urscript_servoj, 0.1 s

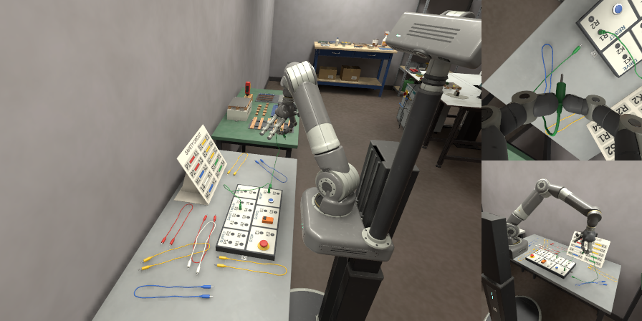R joints 42 34 -44 88 -129 -85 72, 245 -540 1176, 3 6 -100, 74 67 6, 4, tips 0 -16 158, 30 126 155, 0 11 161, -30 126 155. Torso joints 875. Base. Camera 303 886 1844, 10 -85 -51, -99 -13 2
servoj([0.7243, 0.5908, -0.7703, 1.5417, -2.2498, -1.4790, 1.2490])
rq_move(248)
set_thumb([0.000, -0.016, 0.158])
set_index([0.030, 0.126, 0.155])
set_middle([0.000, 0.011, 0.161])
set_ring([-0.030, 0.126, 0.155])
set_torso([0.875])
set_base([0.000, 0.000, 0.0000])

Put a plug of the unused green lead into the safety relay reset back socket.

servoj([0.7263, 0.4849, -0.7689, 1.5488, -2.2631, -1.4239, 1.1409])
rq_move(255)
set_thumb([0.000, -0.006, 0.152])
set_middle([0.000, -0.008, 0.148])
set_ring([-0.030, 0.126, 0.156])
